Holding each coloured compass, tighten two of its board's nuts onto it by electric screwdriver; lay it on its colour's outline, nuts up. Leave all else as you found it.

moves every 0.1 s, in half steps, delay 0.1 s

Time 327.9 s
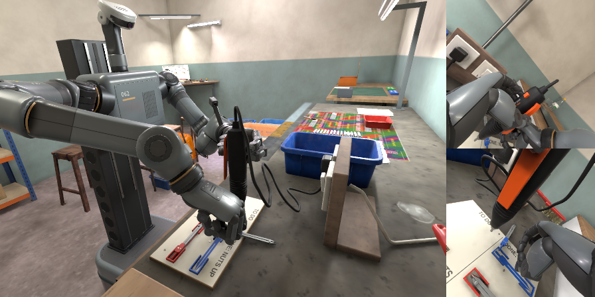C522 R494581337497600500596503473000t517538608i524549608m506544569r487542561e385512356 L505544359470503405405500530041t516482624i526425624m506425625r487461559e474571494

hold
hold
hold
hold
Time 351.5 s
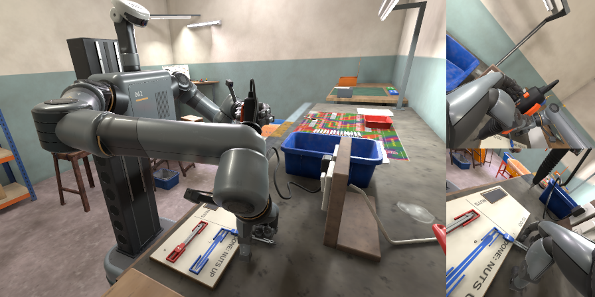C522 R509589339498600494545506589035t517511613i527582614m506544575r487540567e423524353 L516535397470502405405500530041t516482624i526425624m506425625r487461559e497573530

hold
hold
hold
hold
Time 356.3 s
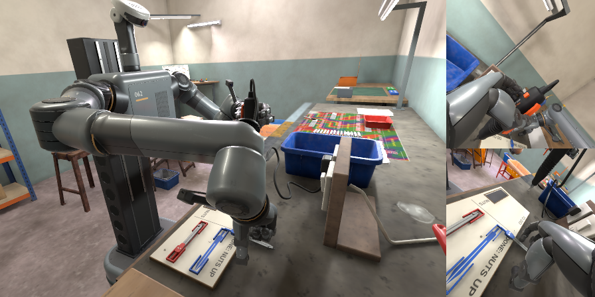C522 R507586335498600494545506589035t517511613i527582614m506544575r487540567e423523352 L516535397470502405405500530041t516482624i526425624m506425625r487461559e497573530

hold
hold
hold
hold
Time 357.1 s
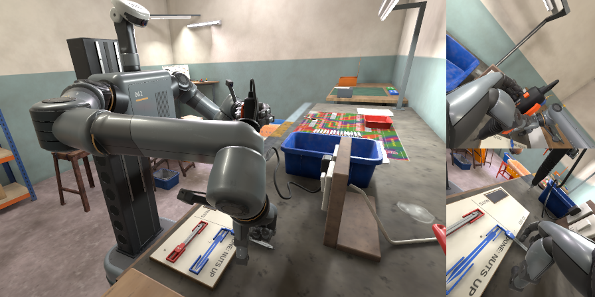C522 R507586335498600494545506589035t517511613i527582614m506544575r487540567e423523352 L516536397470502405405500530041t516482624i526425624m506425625r487461559e497573530

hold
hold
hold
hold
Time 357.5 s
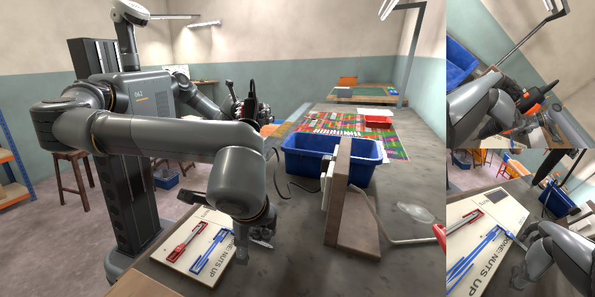C522 R507586335498600494545506589035t517511613i527582614m506544575r487540567e423523352 L516535397470502405405500530041t516482624i526425624m506425625r487461559e497573530

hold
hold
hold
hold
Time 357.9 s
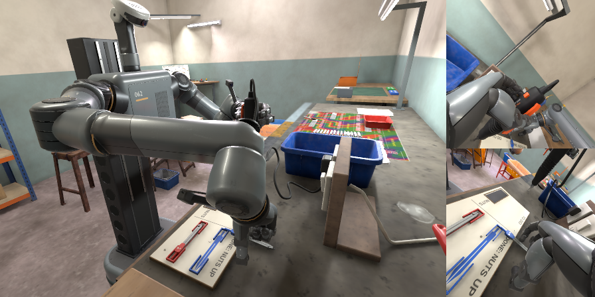C522 R507586335498600494545506589035t517511613i527582614m506544575r487540567e423523352 L516536397470502405405500530041t516482624i526425624m506425625r487461559e497573530

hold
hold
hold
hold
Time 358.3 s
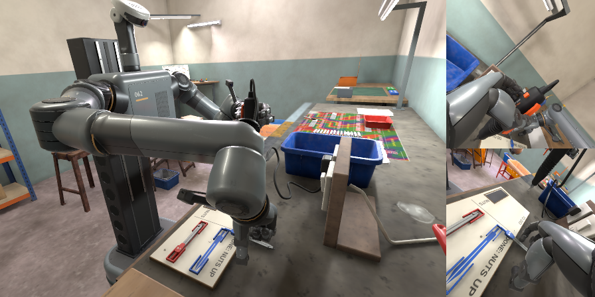C522 R507586335498600494545506589035t517511613i527582614m506544575r487540567e423523352 L516536397470502405405500530041t516482624i526425624m506425625r487461559e497573530

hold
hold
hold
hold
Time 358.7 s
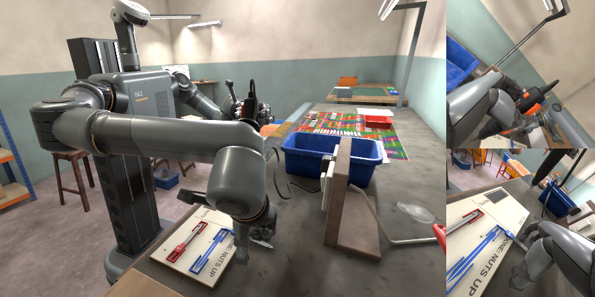C522 R507586335498600494545506589035t517511613i527582614m506544575r487540567e423523352 L516536397470502405405500530041t516482624i526425624m506425625r487461559e497573530

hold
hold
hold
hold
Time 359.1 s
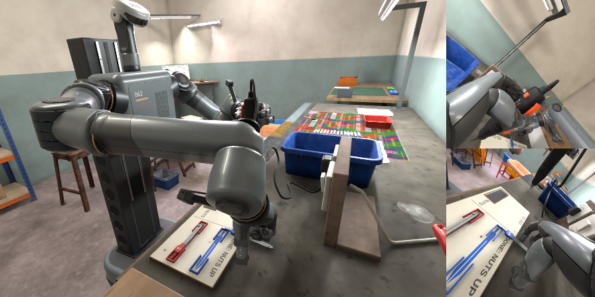C522 R507586335498600494545506589035t517511613i527582614m506544575r487540567e423523352 L516536397470502405405500530041t516482624i526425624m506425625r487461559e497573530

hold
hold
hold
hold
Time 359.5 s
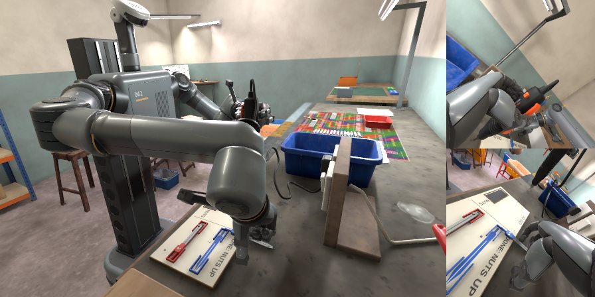C522 R507586335498600494545506589035t517511613i527582614m506544575r487540567e423523352 L516536397470502405405500530041t516482624i526425624m506425625r487461559e497573530

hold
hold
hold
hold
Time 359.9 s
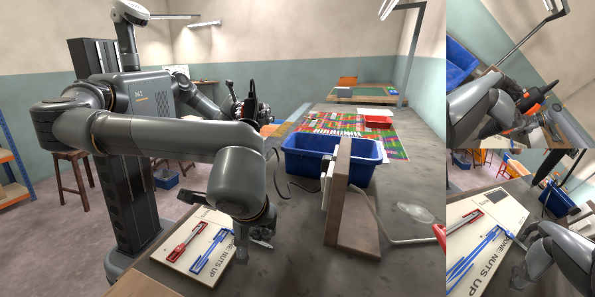C522 R507586335498600494545506589035t517511613i527582614m506544575r487540567e423523352 L516536397470502405405500530041t516482624i526425624m506425625r487461559e497573530

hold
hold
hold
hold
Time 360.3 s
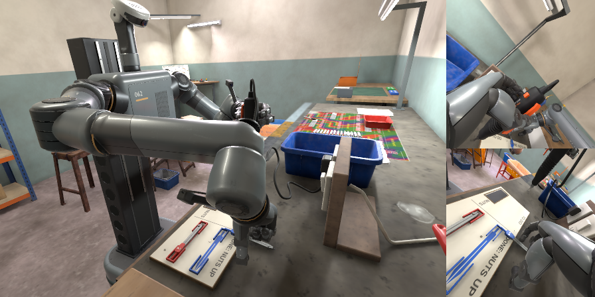C522 R507586335498600494545506589035t517511613i527582614m506544575r487540567e423523352 L516536397470502405405500530041t516482624i526425624m506425625r487461559e497573530

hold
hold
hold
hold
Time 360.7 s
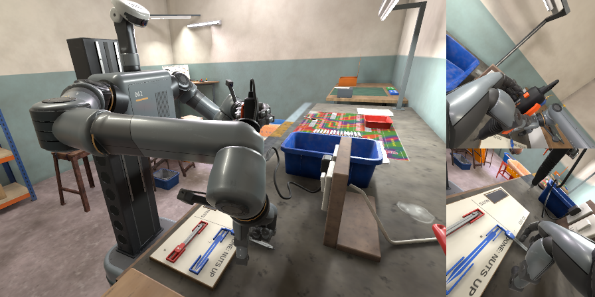C522 R507586335498600494545506589035t517511613i527582614m506544575r487540567e423523352 L516536397470502405405500530041t516482624i526425624m506425625r487461559e497573530

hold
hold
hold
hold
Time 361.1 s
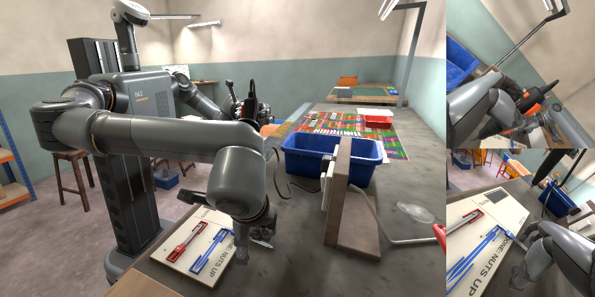C522 R507586335498600494545506589035t517511613i527582614m506544575r487540567e423523352 L516536397470502405405500530041t516482624i526425624m506425625r487461559e497573530

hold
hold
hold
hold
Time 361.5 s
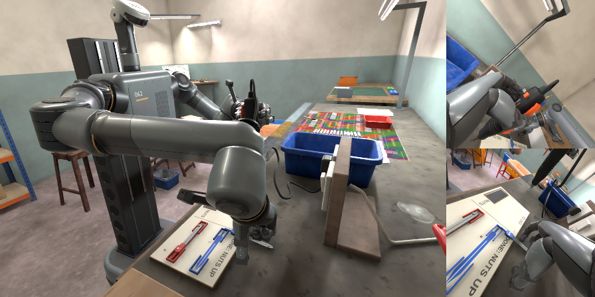C522 R507586335498600494545506589035t517511613i527582614m506544575r487540567e423523352 L516536397470502405405500530041t516482624i526425624m506425625r487461559e497573530

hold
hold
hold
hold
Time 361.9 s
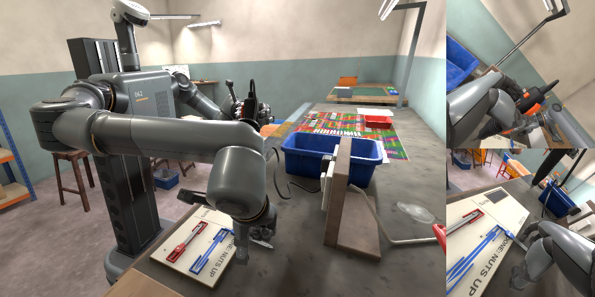C522 R507586335498600494545506589035t517511613i527582614m506544575r487540567e423523352 L516536397470502405405500530041t516482624i526425624m506425625r487461559e497573530

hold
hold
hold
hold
